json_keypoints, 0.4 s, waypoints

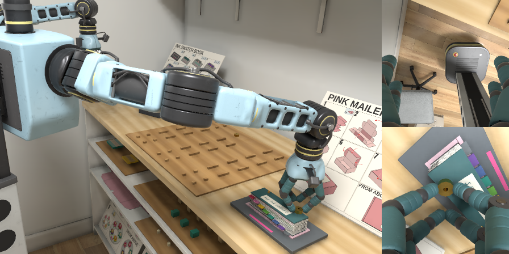R 349 -639 66, 6 5 -100, -55 83 1, 14, tips 18 -15 131, 19 16 131, -19 6 127, -19 -7 127. L 416 222 237, 0 0 -100, 0 -100 0, 112, tips 19 66 131, 19 -66 131, -19 -66 131, -19 66 131. Base. Camera -401 -877 538, 74 56 -36, 62 -79 4
{"right": {"points": [341.4, -645.4, 185.4, 358.4, -653.6, 65.7, 339.5, -625.1, 65.9], "thumb": [18.0, -14.9, 130.5], "index": [18.6, 15.6, 130.7], "middle": [-18.6, 6.0, 127.5], "ring": [-18.6, -7.2, 127.5]}, "left": {"points": [415.7, 221.7, 357.2, 415.5, 156.0, 237.1, 415.5, 287.7, 237.2], "thumb": [18.6, 66.1, 131.0], "index": [18.6, -66.1, 131.0], "middle": [-18.6, -66.1, 131.0], "ring": [-18.6, 66.1, 131.0]}, "base": [0.0, 0.0, 0.000]}

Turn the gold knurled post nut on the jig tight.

{"right": {"points": [341.6, -653.3, 186.2, 345.8, -666.4, 66.5, 355.0, -648.6, 66.6], "thumb": [18.2, -8.0, 128.3], "index": [18.6, 2.6, 125.9], "middle": [-18.6, 2.6, 125.9], "ring": [-18.6, -3.7, 126.1]}, "left": {"points": [416.0, 222.0, 357.1, 415.7, 156.1, 237.1, 415.7, 287.8, 237.0]}, "base": [0.0, -0.1, 0.000]}
